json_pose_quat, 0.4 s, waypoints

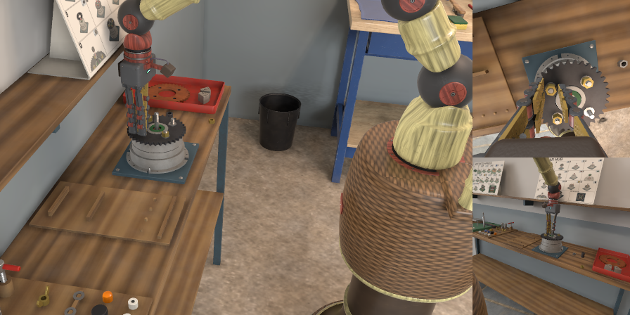R 723 17 125, 0 0 -100, -20 -98 0, 24. Base. Camera 373 1166 800, 7 -84 -54, -99 -12 6
{"arm": {"position": [0.723, 0.017, 0.125], "rotation": [0.002, 0.995, -0.100, 0.002], "gripper": 0.024}, "base": [0.000, 0.000, 0.000]}

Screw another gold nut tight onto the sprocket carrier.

{"arm": {"position": [0.724, 0.016, 0.124], "rotation": [0.002, 0.933, 0.360, 0.001]}}
